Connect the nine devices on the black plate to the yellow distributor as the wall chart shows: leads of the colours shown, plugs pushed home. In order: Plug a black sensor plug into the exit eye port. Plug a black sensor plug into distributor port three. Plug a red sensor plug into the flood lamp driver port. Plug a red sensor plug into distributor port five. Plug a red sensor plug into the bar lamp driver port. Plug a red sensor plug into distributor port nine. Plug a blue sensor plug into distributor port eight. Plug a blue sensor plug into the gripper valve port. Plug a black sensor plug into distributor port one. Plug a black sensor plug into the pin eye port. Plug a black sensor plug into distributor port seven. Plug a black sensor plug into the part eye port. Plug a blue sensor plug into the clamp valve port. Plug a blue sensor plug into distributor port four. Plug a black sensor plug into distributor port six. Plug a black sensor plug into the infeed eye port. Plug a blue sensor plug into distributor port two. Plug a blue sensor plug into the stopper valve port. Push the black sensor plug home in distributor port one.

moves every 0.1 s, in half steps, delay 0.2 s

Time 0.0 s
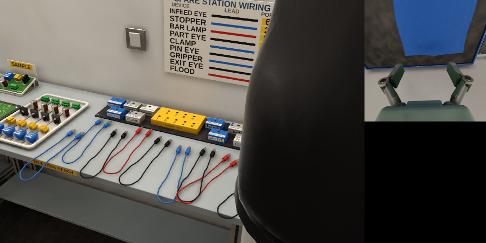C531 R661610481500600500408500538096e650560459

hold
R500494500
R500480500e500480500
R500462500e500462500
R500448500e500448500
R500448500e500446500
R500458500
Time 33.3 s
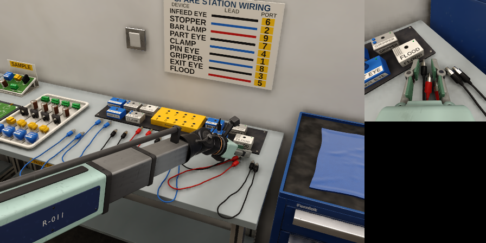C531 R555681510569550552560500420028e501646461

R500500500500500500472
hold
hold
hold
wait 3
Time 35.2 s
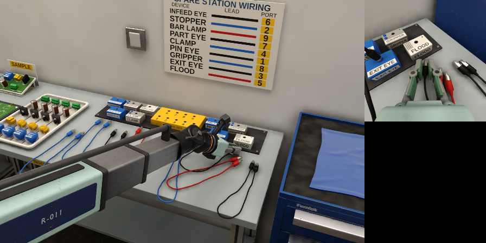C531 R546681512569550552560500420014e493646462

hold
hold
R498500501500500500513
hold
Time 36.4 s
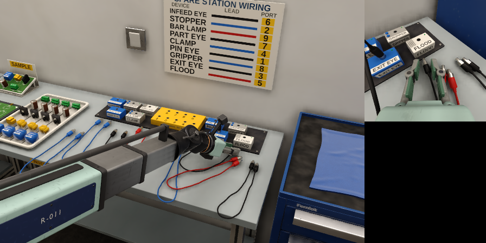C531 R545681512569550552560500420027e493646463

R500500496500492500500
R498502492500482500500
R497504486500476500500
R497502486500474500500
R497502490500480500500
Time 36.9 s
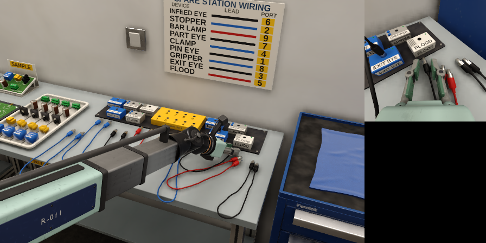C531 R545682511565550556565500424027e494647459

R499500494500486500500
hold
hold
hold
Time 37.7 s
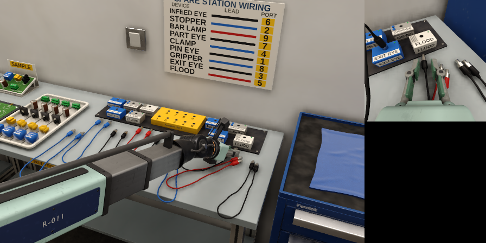C531 R545682510560550562572500431027e496647455

hold
hold
hold
R500500500500500500473
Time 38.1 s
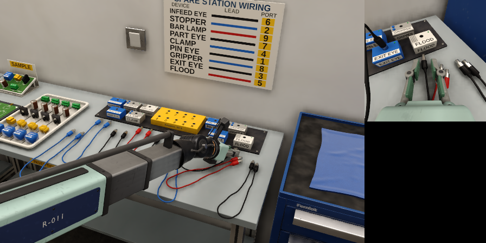C531 R545682510560550562572500431027e496647455

hold
hold
hold
hold
R499500503
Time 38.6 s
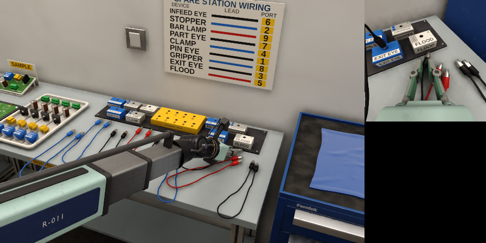C531 R545682509560550562572500431012e496647455

hold
hold
hold
hold
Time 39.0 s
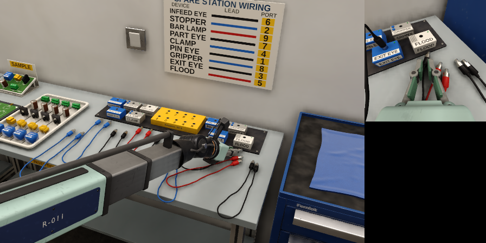C531 R545682509560551562572500431011e496646455

hold
hold
hold
hold
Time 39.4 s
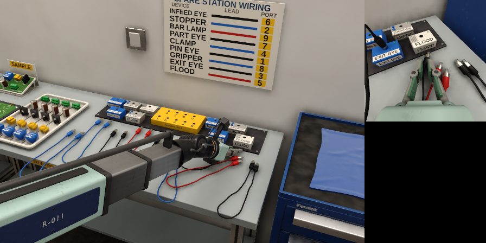C531 R545682509560551562572500431011e496646455

R499502503500500500515
hold
hold
hold
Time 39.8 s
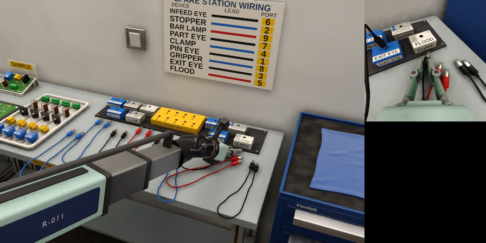C531 R545682509560551562572499431012e496646455

hold
hold
hold
hold
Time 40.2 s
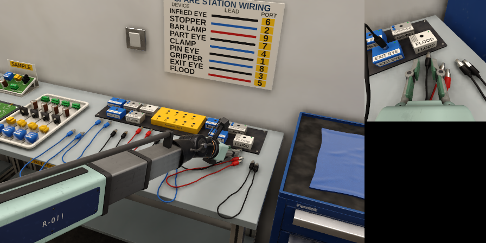C531 R545682510560551562572499431026e496647455

hold
hold
hold
hold
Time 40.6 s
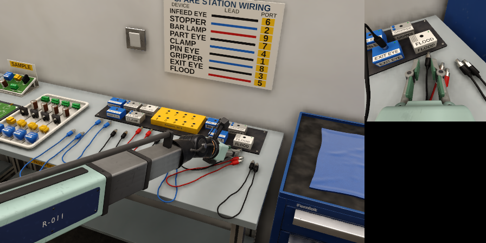C531 R545682510560551562572500431026e496647455

hold
R505500502500504500500
R508500502500510500500
R514500504500514500500
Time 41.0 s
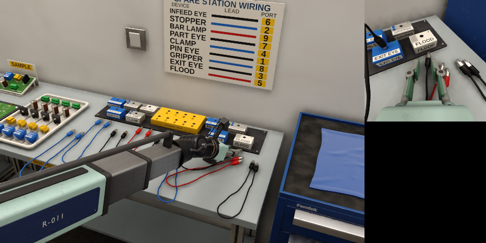C531 R545682510560551562572500430026e496647455

R514500504500516500500
R512500505502514499500
R508500502502510499500
R504500502500506500500
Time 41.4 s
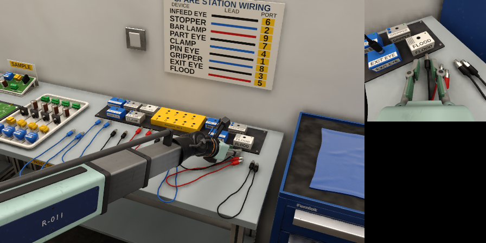C531 R547682510565550557566500425026e496647458

hold
hold
R500500500
hold
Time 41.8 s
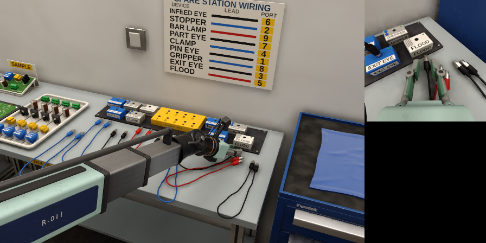C531 R547682511566550555564500423026e496647459

hold
R500500500500500500473
hold
hold
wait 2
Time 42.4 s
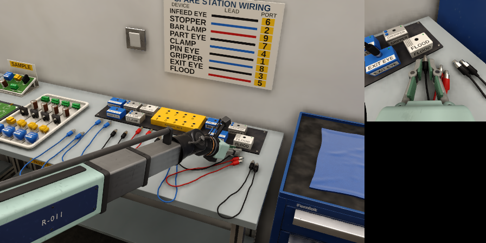C531 R547682511566550555564500423014e496647459

hold
hold
hold
R500482500
R500462500501500502500
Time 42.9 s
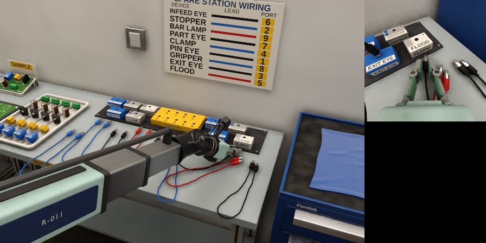C531 R547682511566550555564500423013e496647459

R500430500507502508500
R498406501515504519500
R494396506529508539500
R485398511541512560500
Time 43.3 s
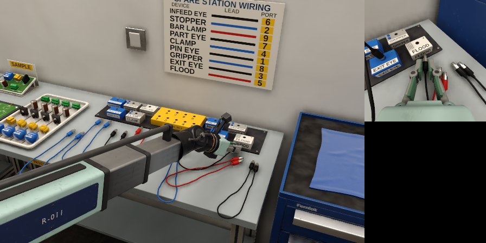C531 R547675511565551556564503423013e496639459

R473408522545518576500
R460418534546522585500
R444436548541524589500
R434452554536526592500
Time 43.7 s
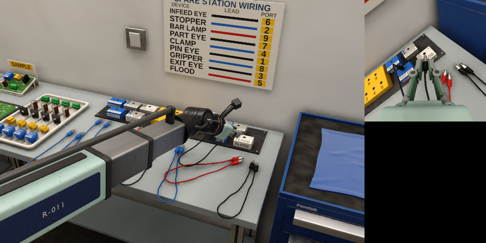C531 R545659512553558562551537423013e500622457

R426470560527530593500
R421482563521534594500
R420490566514536593500
R420496566507540593500
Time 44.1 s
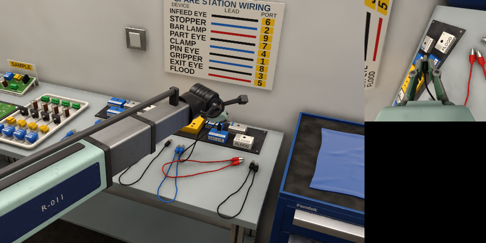C531 R535652521532566568512568428013e502613463

R419496564498542591500
R416496566493546589500
R416496566487548586500
R416500566480552583500
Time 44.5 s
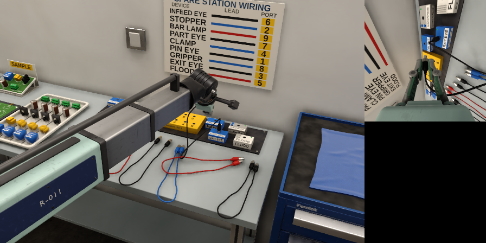C531 R522651532511574566461564434013e501608475

R417504568474554579500
R418514567470556572500
R423534562470552561500
R432556555474542547500
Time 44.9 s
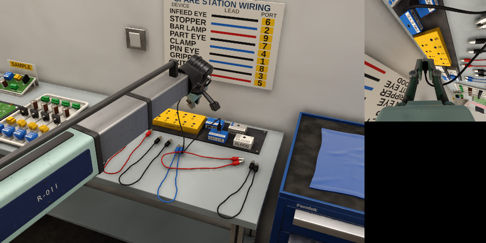C531 R508651542493582557421531446013e499605490

R449570540480528530500
R470572524
R485560511
R495540503499502503500
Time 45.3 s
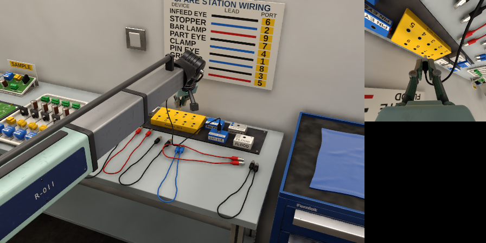C531 R498660551484586548407503463013e496612502

hold
R500510500
hold
hold
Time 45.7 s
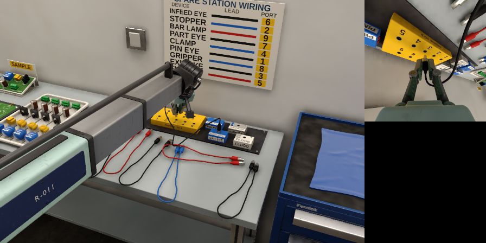C531 R497666551483586548406501465013e495616502

hold
R500506500
R502512499
R501518497
R500520500
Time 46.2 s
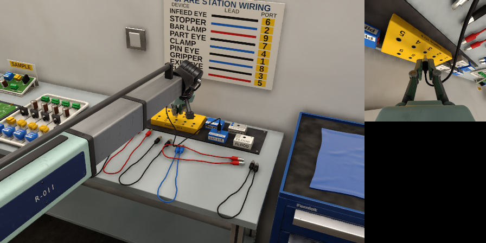C531 R497667551483586548406501465013e495617502

R500522500
R500524500
R500526500
R500530500
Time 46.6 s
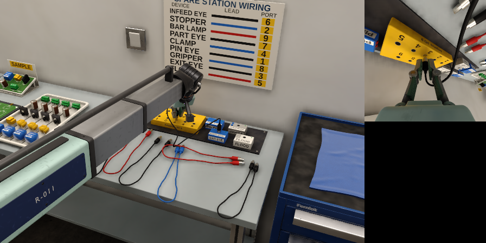C531 R497670551483586548406501465013e496620502

R500528500
R500528500
hold
hold
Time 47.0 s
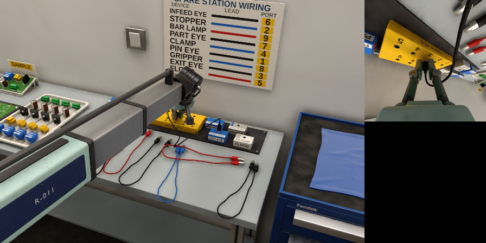C531 R497672551483585549406501465013e496622501

R500510500
R500502500
R500498500
R500496500
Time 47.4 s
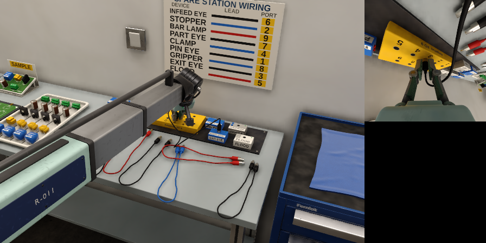C531 R497672551483585549406501465013e496622502

R499494498
R499496498
R501502497
R501506497
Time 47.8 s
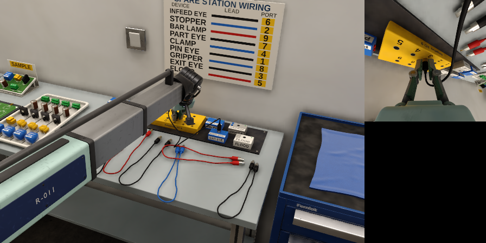C531 R497672551483586548406501465013e495621502

R501508497
hold
hold
R499508498497500499515
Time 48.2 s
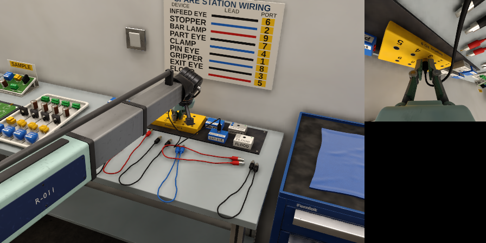C531 R497672551483586549406501465013e496622502

hold
hold
hold
hold
hold
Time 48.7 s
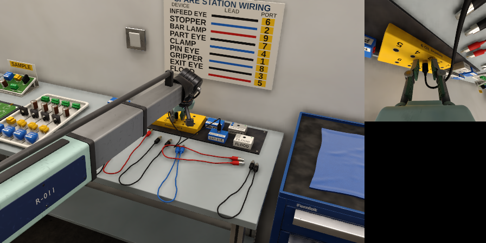C531 R497673551483586548406501465028e495622502

hold
hold
R502482496
R506458490
R509424479
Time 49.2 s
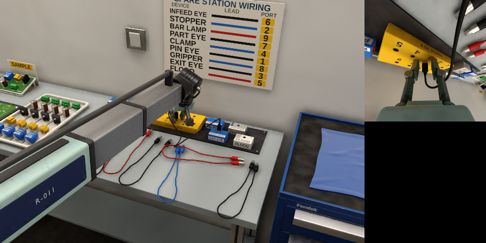C531 R497673551483586548406501465028e495622502

R514400467497498499500
R526392448482486492500
R540400429463470484500
R555430414448454472500
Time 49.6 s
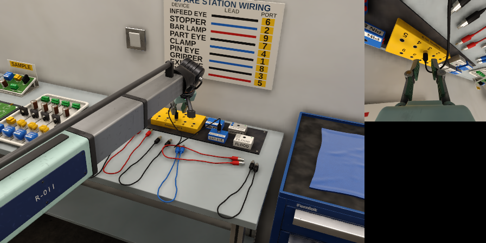C531 R499659546483588545407501463028e497609499

R565460403435446463500
R571484398432440453500
R575494398433438446500
R578500398436438440500
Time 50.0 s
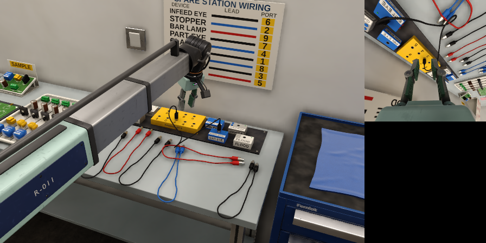C531 R508650532492599513421502439028e501596503

R579502400442438434500
R577504401448438428500
R576506402454438423500
R576516406461438419500
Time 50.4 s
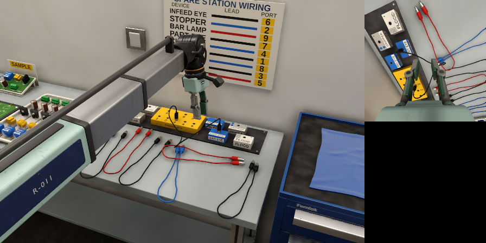C531 R520651516527595484446501416028e494598503

R572528413467438418500
R562548426475440420500
R550564442484444427500
R531576462490458446500
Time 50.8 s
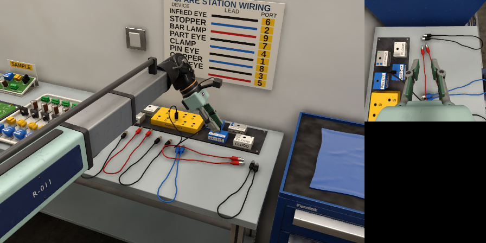C531 R532655502569571484477501403028e482614488

R516578479495472464500
R507564492498484480500
R501544497
R499524498
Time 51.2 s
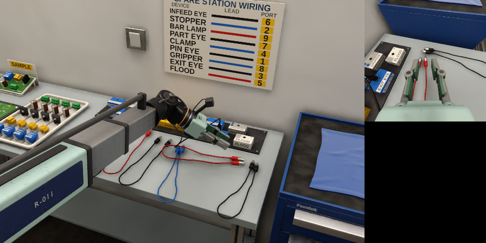C531 R536666497586551496495500400028e477633477

hold
hold
hold
hold
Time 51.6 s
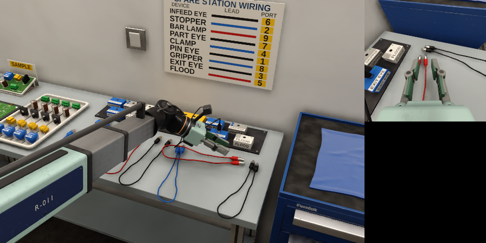C531 R536669497587550497497500400028e476636476

R500512500
R500524500
R501538502
R501546502499500503500
R501548502
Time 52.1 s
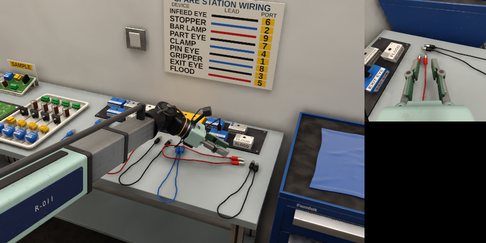C531 R536672497587550497497500400028e476639476

R501548502
R500540500
R503532501
R511518499
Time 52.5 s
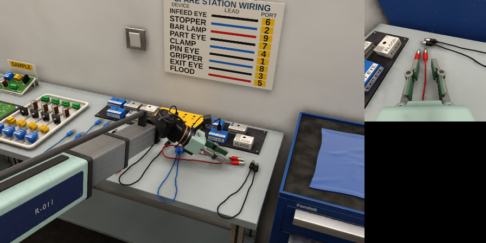C531 R536679497586551497497500400028e477645477

R522510499
R530504497
R534502499
R536500498
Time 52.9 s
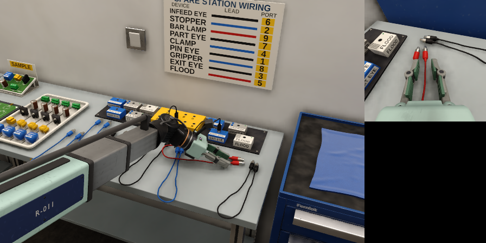C531 R539682497586551497497500400028e479647477

R534500499
R527500499
hold
hold
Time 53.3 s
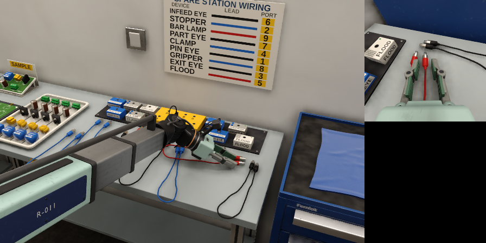C531 R544682497586551497497500400028e484647477

hold
hold
hold
hold
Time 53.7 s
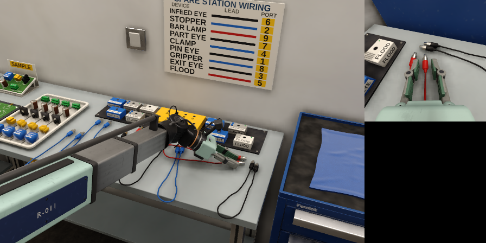C531 R545682497586551497497500400028e485647477

hold
R500500500500500500471
hold
hold
hold
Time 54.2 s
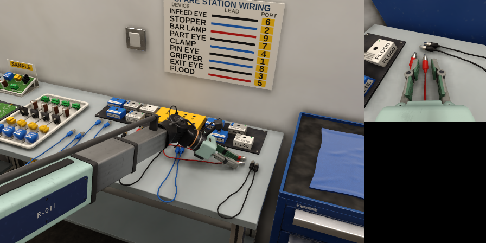C531 R545682497586551497497500400025e485647477

hold
hold
hold
hold
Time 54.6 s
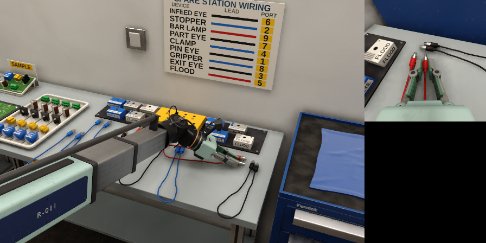C531 R545682497586551497497500400013e485647477

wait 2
R500482500
R501464502499502503500
R502444503502512520500
R505436509503524542500
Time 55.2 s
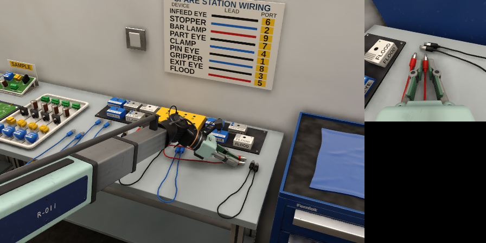C531 R545680497586551497497500400013e485645477

R509440516508536567500
R513446523513542584500
R516456532521546594500
R519462542527548597500
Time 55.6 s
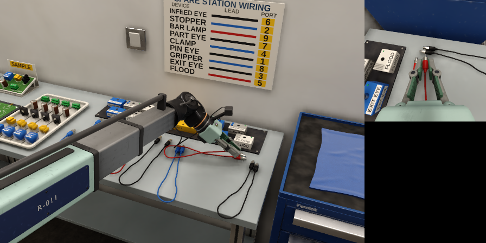C531 R546670498567573487480500402013e496626484

R523470549536548597500
R526476554543550593500
R530482557551550590500
R531486558557550585500
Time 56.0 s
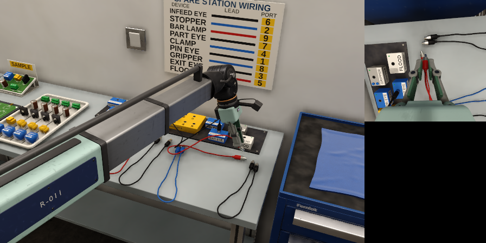C531 R550666505518598491455500411013e525610490

R531492558561548576500
R531498558560544565500
R533504562547534547500
R535510561531522531500
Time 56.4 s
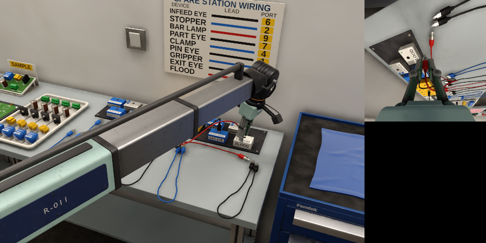C531 R554664515477595523433502426013e550610483

R529510550
R520510535
R508506518504502502500
hold
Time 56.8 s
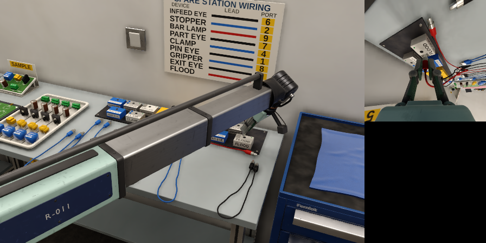C531 R559665523468587538426502433013e559615484

R501502502
hold
hold
hold
R501506502
